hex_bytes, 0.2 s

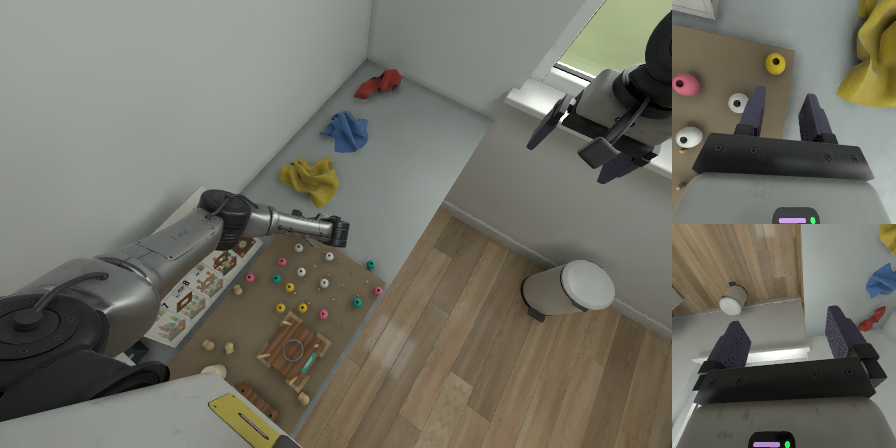R 345 342 253, 0 100 0, -83 0 56, 94. L -96 888 349, -55 75 38, 57 0 82, 43. Base. Camera 1790, 0 92 38, 100 0 0

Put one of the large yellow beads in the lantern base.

8008008008008008000008C77CF8B380080080089F800800800
